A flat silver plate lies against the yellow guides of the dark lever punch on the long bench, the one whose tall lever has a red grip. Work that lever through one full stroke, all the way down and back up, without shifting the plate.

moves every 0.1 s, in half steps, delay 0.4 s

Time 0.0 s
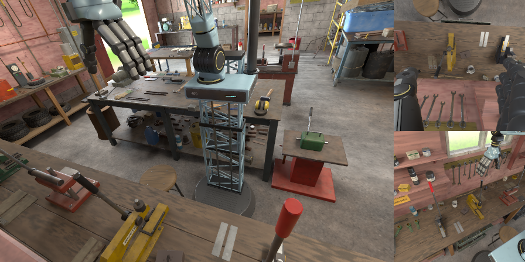C536 R439532379500600500592500460152t500408676i530590678m500590678r470590678e492450480

hold
R504502495501502498500t500503500i500497500m500497500r500497500
R507506488504504493500t500507500i500493500m500493500r500493500
R515512476506508487500t500510500i500490500m500490500r500490500
R523518467508514481500t500511500i500489500m500489500r500489500
R529522459512518476500t500509499i500490499m500490499r500490499
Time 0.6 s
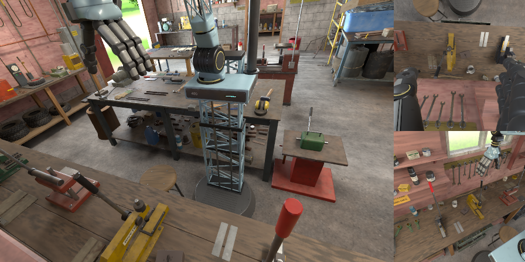C536 R439532378500600500592500460152t500408676i530590678m500590678r470590678e492450480

R533526454513520472500t500508499i500490499m500490499r500490499
R534528450513520469500t500506500i500490500m500490500r500490500
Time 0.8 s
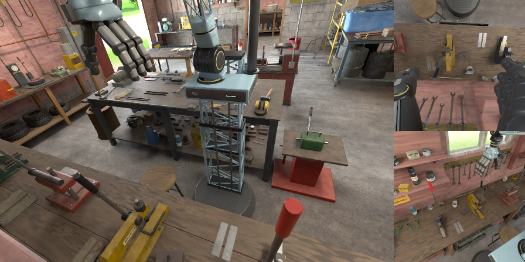C536 R440532377503600502591498458149t500412677i530585679m500585679r470585679e491450479

R534528450514520467500t500506500i500489500m500489500r500489500
R535528451516520469500t500507500i500489500m500489500r500489500
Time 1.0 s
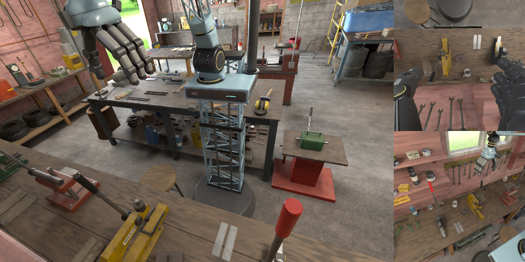C536 R443534373511599505588493453135t500419677i530578679m500578679r470578679e488452474

R537528453514522470500t500508500i500488500m500488500r500488500
R538528451513522469500t500509499i500488500m500488500r500488500
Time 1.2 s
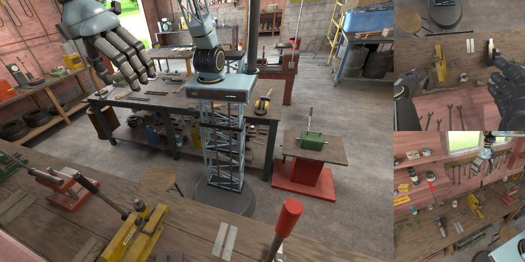C536 R447537368522597509583486446125t500424676i530571678m500571678r470571678e484455467

R537528453513520469500t500509499i500488500m500488500r500488500
R534530453513520469500t500509500i500488500m500488500r500488500
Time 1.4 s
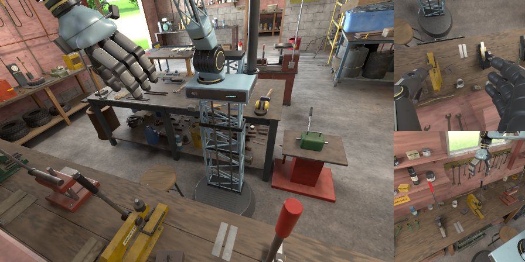C536 R451540363533594512577480439115t500426676i530565678m500565678r470565678e479459460

R535530451513522469500t500510500i500488500m500488500r500488500
R537528453513522469500t500510500i500488500m500488500r500488500
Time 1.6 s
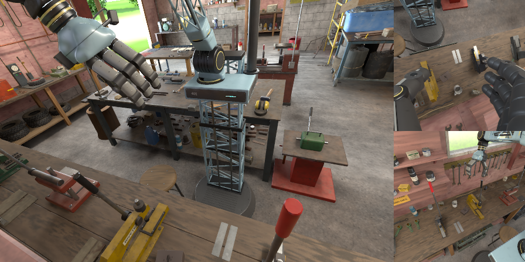C536 R455543358544589514569476432104t500431676i530558678m500558678r470558678e475463453

R537528453513522469500t500511500i500488500m500488500r500488500
R536530454513522469500t500510500i500495500m500495500r500495500
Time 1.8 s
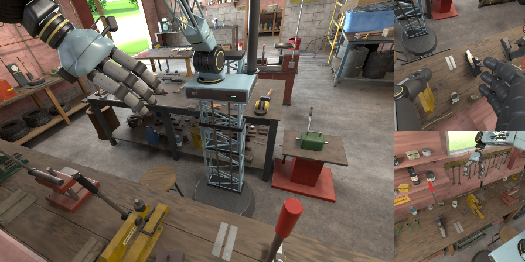C536 R459546353554583515561473426092t500436676i530551678m500551678r470551678e471467447

R534530453513522469500t500511500i500495500m500495500r500495500
R536528454513522469500t500511500i500497500m500497500r500497500
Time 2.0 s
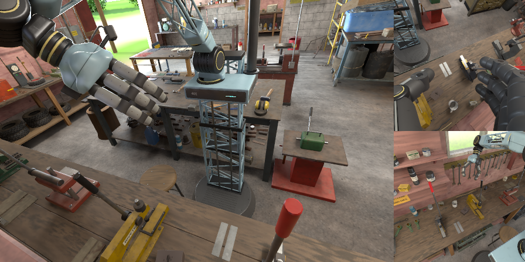C536 R463549347564575514552471420080t500441676i530544678m500544678r470544678e468472442

R537528453513522469500t500512500
R538530454513522469500t500502500
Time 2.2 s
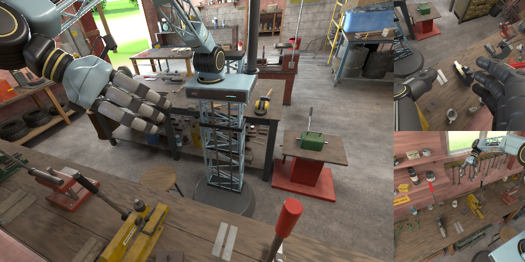C536 R468551342573567512542470415067t500447676i530537678m500537678r470537678e464476437

R538530454513522469500t500509498i500494499m500494499r500494499
R538530454513522469500t500502500i500499500m500499500r500499500
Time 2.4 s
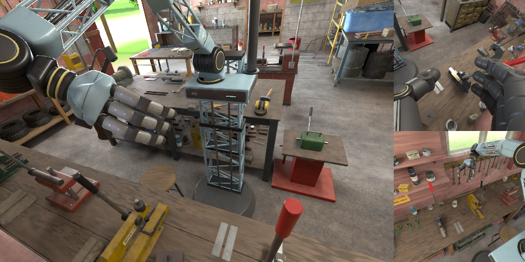C536 R472554337581558510532470410060t500452676i530536678m500536678r470536678e461481433

R537530455512522471500t500505500
R538530454513522469500t500506500i500498500m500498500r500498500e489534475
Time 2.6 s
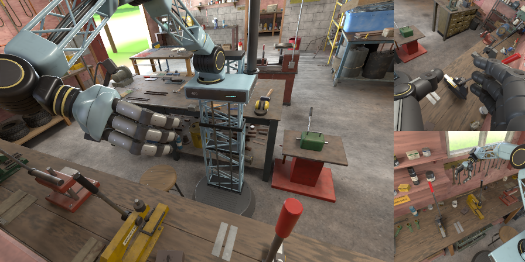C536 R476557332587548506522472407052t500459676i530534678m500534678r470534678e458485429

R538530454514524470500t500502500i500502500m500502500r500502500
R540530455514522470500
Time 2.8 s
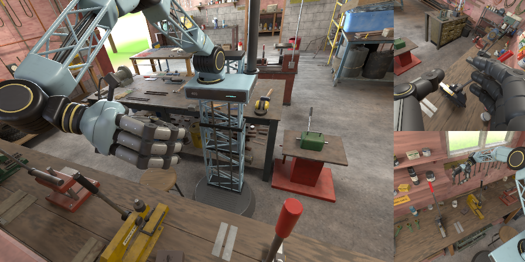C536 R480560327593538502512475404048t500461675i530532678m500532678r470532678e456489426

R540530455513522472500
R540530455513522469500
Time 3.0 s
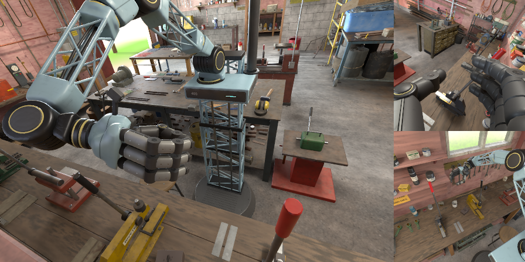C536 R484563322596528496502479402046t500463676i530532678m500532678r470532678e454494424

R540530455513524469500
R542532457514524470500
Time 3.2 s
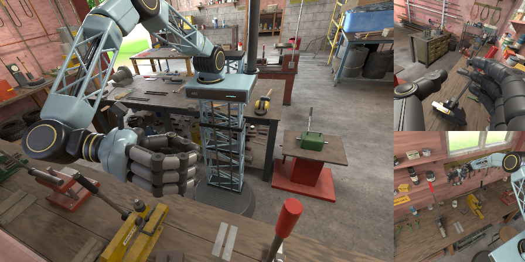C536 R488566317598517490492485401043t500465676i530532678m500532678r470532678e453497421

R542530457513522472500
R539526460512520473500
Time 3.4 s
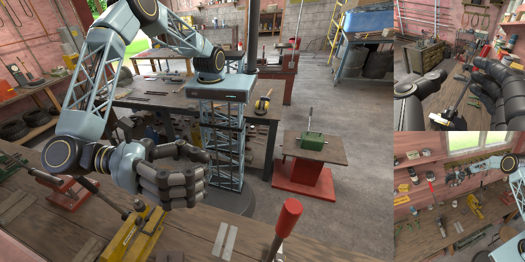C536 R493568312598507483484491402046t500465676i530533678m500533678r470533678e452501418

R535526464512518476500
R527518473510516482500
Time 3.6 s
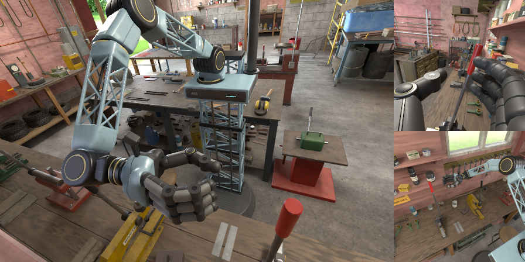C536 R497572306597497475475499403046t500464676i530534678m500534678r470534678e450505416

R518512484506510490500
R509504492502506494500e507502495
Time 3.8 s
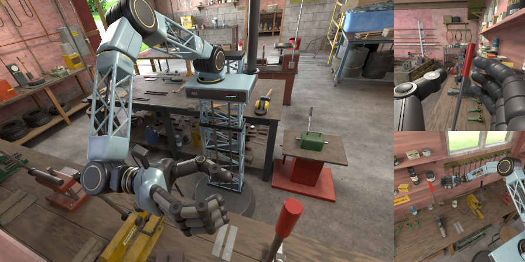C536 R501574302594488468469506405046t500464676i530534678m500534678r470534678e449509414

hold
hold
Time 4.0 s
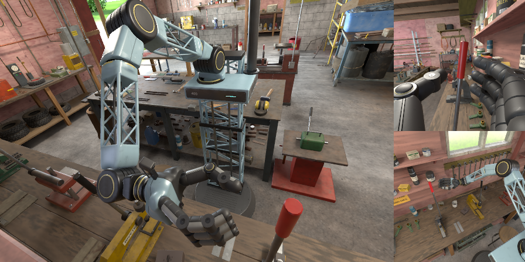C536 R504577298591482462464514408046t500464676i530534678m500534678r470534678e448513412

hold
R499500502
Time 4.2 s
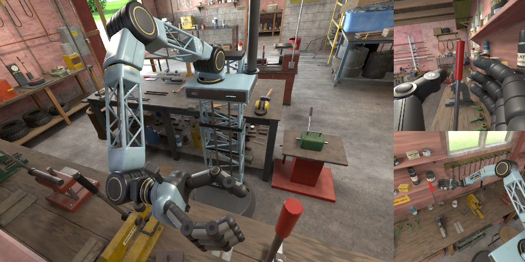C536 R506578296589480459462516409046t500464676i530534678m500534678r470534678e448514411

hold
R504500498
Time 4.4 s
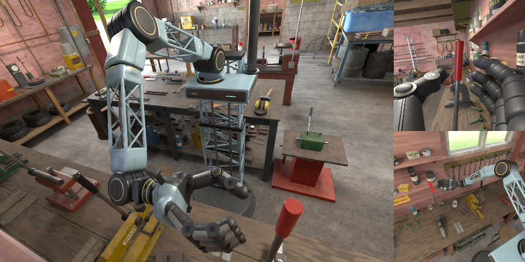C536 R506578296588479458461517409046t500464676i530534678m500534678r470534678e449515410

R515496494
R529490490
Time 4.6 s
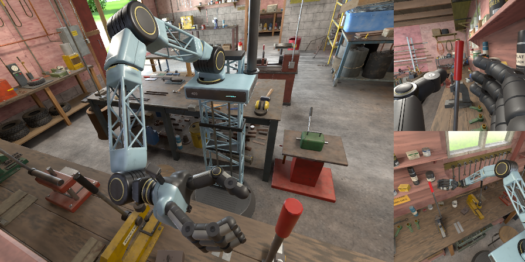C536 R506578296588479458461517409046t500464676i530534678m500534678r470534678e449514411

R545484483
R555484478t500501500i500498500m500498500r500498500
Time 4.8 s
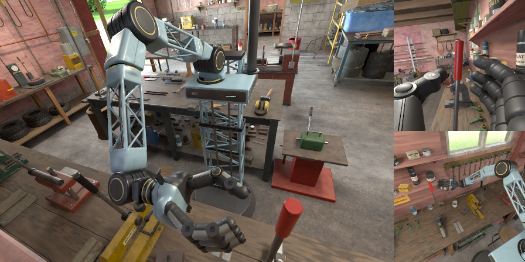C536 R506578296588479458461517409046t500464676i530534678m500534678r470534678e449514411

R553484477t500504500i500495500m500495500r500495500
R544486479
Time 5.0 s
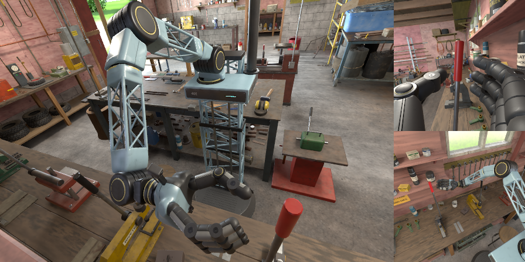C536 R508577295588479458461517409046t500464676i530534678m500534678r470534678e450514410

R534490484t500504500i500495500m500495500r500495500
R525494489t500504500i500495500m500495500r500495500
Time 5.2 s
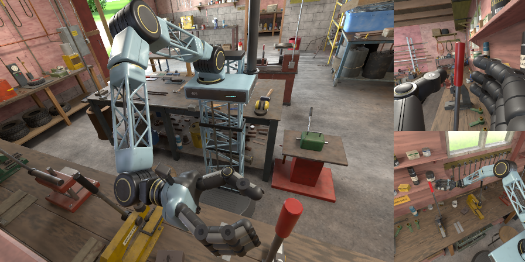C536 R513575293588479458461517409046t500464676i530534678m500534678r470534678e452514409

R515496494t500504500i500495500m500495500r500495500
R508498496t500504500i500495500m500495500r500495500
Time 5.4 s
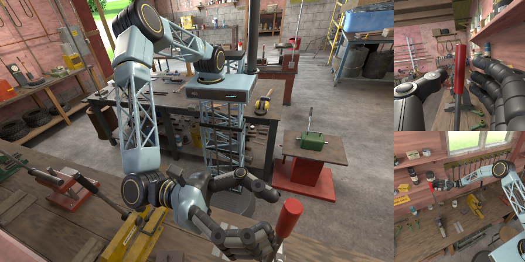C536 R519574291589479458461517409042t500466676i530531678m500531678r470531678e454514408

Rt500504500i500495500m500495500r500495500
Rt500504500i500495500m500495500r500495500
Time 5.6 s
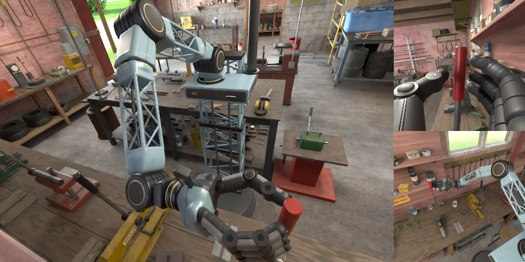C536 R522573289589479458461516409037t500468676i530528678m500528678r470528678e456514407

Rt500504500i500495500m500495500r500495500
Rt500504500i500495500m500495500r500495500
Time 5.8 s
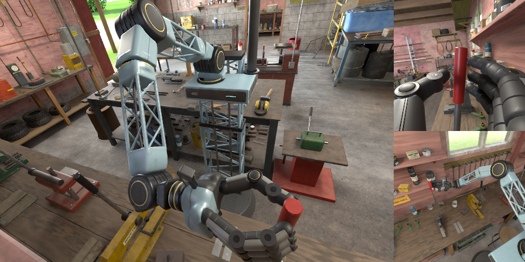C536 R524573288588479458461517409032t500470675i530525678m500525678r470525678e457514407

Rt500504500i500501500m500501500r500495500
Rt500504500r500495500
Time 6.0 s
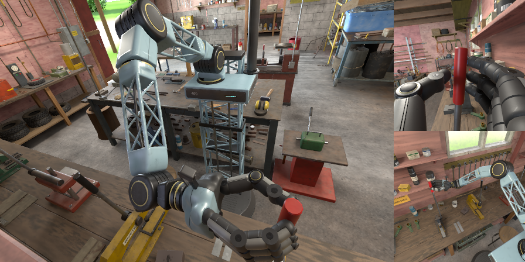C536 R524573288588479458461517409027t500472675i530523678m500523678r470523678e457514407

R502498504t500500501i500499500m500499500r500499500
R506496515496498502500t500508497i500493498m500493498r500495498
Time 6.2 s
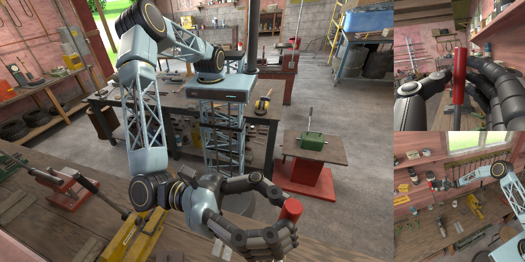C536 R524573288588479458461517409023t500475675i530521678m500521678r470520678e457514407

R514494530492498504500t500515494i500488497m500488497r500490496
R523492550488498505500t500521490i500487495m500487495r500487494e506470515
R529492568484496507500t500520491i500488496m500488496r500488495e507462519
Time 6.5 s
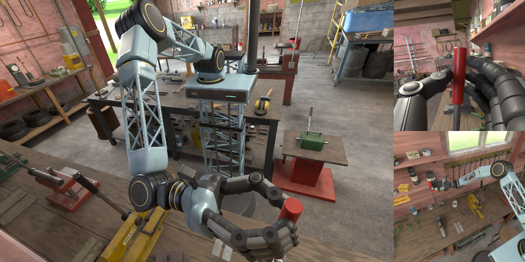C536 R524573288588479458461517409021t500477676i530521678m500521678r470519679e457514407

R536494585478494510500t500520491i500488496m500488496r500488495e505460525
R540498596475492511500e504460527
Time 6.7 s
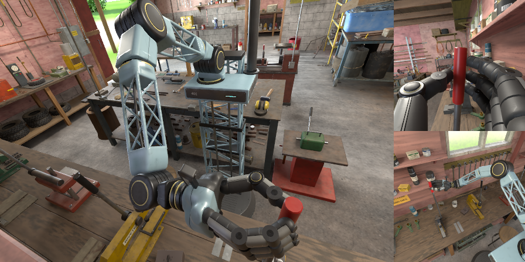C536 R524573289589479459461515409020t500477676i530520678m500520678r470519679e457513407

R542504600474492512500e505462525
R542510600474492512500e508464522
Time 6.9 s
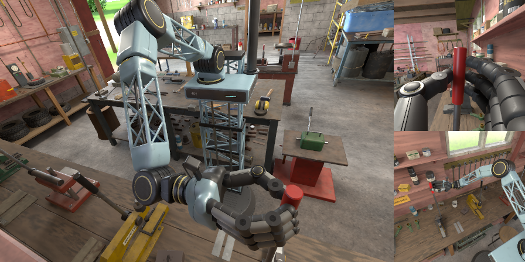C536 R526572294589479460461511408017t500478675i530519678m500519678r470517678e457510409

R542516600476490514500
R541520597476490514500
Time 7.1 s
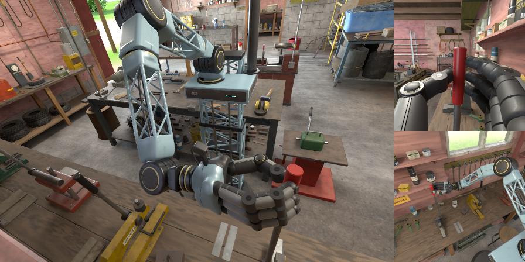C536 R530571303590479463462502407016t500479675i530518678m500518678r470517678e458506411

R540526596474490515500
R538532595474492515500
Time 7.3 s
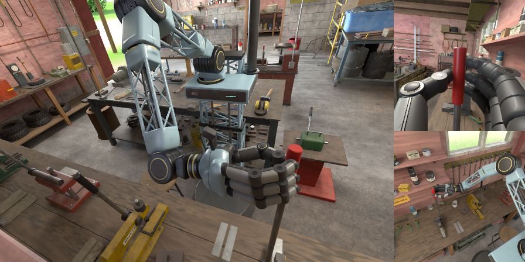C536 R535572313592479466464492407016t500479675i530518678m500518678r470517677e458501414

R540536593476492514500
R538542592477490515500e516488503
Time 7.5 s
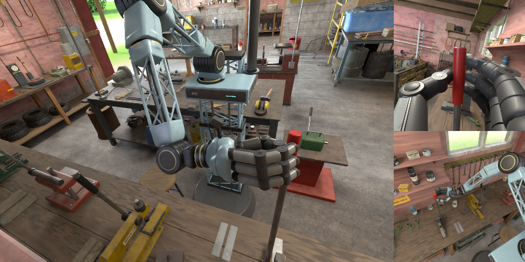C536 R539573324593481470467482407016t500479675i530518677m500518678r470517677e459498417

R536546588476490516500
R536552588476492516500
